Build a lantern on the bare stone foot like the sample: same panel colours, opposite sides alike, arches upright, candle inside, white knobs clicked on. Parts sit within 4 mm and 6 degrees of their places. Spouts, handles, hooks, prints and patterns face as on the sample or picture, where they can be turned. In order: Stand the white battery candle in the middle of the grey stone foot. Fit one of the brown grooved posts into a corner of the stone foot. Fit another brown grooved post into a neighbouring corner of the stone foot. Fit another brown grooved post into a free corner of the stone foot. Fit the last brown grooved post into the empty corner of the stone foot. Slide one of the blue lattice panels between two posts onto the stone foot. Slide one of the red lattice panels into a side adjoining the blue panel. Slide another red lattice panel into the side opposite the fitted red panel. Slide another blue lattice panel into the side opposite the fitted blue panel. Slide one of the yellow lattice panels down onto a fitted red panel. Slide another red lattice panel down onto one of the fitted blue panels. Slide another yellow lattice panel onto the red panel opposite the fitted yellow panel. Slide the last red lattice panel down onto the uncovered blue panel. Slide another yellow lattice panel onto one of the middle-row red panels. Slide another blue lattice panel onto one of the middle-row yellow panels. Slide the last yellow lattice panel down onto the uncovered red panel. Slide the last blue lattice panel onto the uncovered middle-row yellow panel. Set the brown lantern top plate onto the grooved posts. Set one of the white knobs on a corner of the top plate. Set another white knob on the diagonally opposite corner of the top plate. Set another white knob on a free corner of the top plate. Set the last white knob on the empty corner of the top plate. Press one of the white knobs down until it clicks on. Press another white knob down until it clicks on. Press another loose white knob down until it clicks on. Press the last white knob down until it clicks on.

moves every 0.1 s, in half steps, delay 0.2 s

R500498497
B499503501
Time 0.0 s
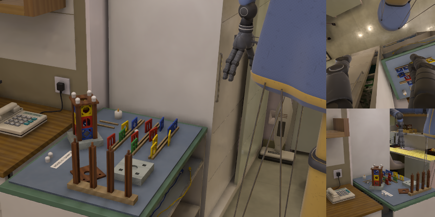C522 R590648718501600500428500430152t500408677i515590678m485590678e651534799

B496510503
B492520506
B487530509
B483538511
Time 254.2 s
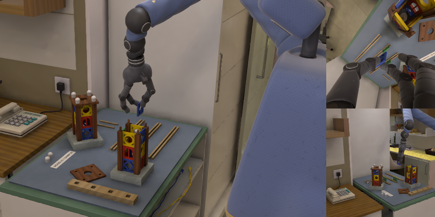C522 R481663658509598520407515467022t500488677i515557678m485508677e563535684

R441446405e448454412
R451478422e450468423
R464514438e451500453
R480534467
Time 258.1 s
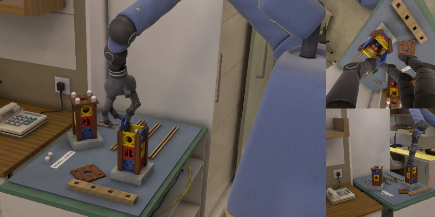C522 R470664627510597521407517467022t500488677i515557678m485508677e541527660

R500526497e484516501
R503532497e486520505
R503536497500500503500e488524511
R503534497498500504500
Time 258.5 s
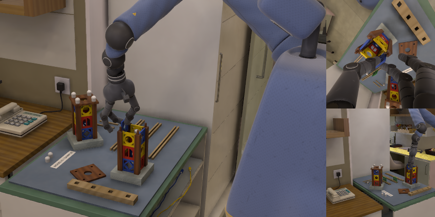C522 R469669626512597522407519467022t500489677i515557678m485508677e538529659

R503524497
R500512497
hold
hold
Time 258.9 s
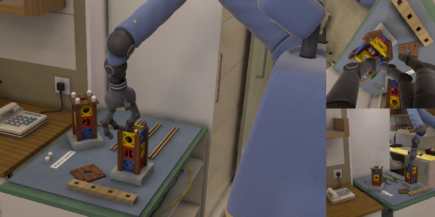C522 R470676626511597521407517467021t500489677i515557678m485508677e537533661

hold
Rt500496500m500509499
Rt500494500
Rt500493500m500509499
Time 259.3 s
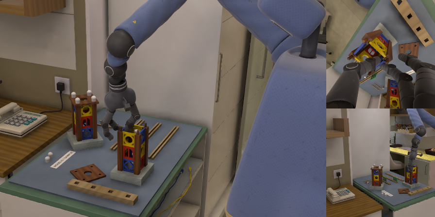C522 R470676626510597521407517467022t500489677i515557678m485508677e536534661

Rt500498500m500509501
Rt500502500m500505502
Rm500502502
hold
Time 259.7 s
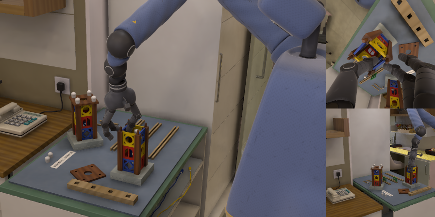C522 R470676626510597521407517467033t500483677i515557678m485520676e536534661

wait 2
R503494497
R503490497
R502482496
R500472497
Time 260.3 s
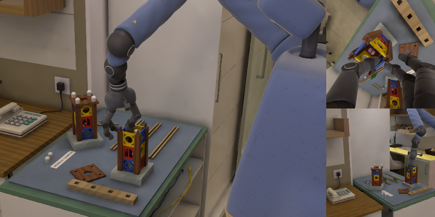C522 R470676626510597521407517467031t500485677i515557678m485520678e537533661

R500456497
R497442500e520468492
R486442502499500501500e517470489
R476448506
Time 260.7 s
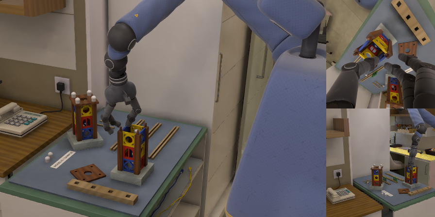C522 R470669626510597521407517467031t500485677i515557678m485520678e539530661

R476464506500500503500
R481476504
R490486501
hold
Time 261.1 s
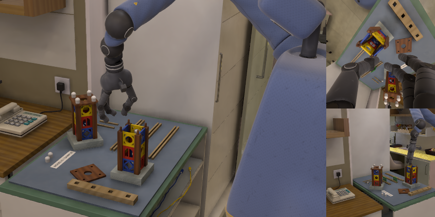C522 R465660628509598520407515467031t500485677i515557678m485520678e542525659

hold
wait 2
Rt500497502i500502501m500504502
Rt500478506i500510502m500520505
Rt500450507i500519503m500542506
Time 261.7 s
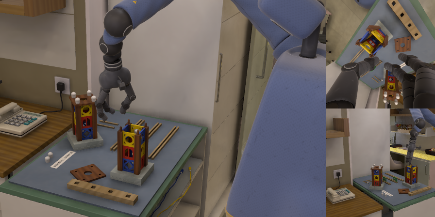C522 R464658628508598520407515467031t500485677i515557678m485520678e543524659

Rt500439501i500528500m500559500
Rt500445493i500519499m500547496
Rt500468492i500514497m500531493
Rt500484495
